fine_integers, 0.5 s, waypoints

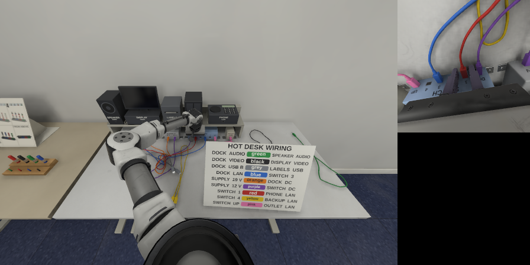R 858 20 30, 24 0 -97, 0 100 0, 25. Base. Head 0 43. Camera 253 0 648, 73 0 -68, 0 -100 0
85796,1978,2967,-37,28979,45,2499,0,0,0,-13,7506

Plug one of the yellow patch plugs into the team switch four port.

83796,1981,7967,1932,28919,-199,2499,2,-38,1,-22,7506
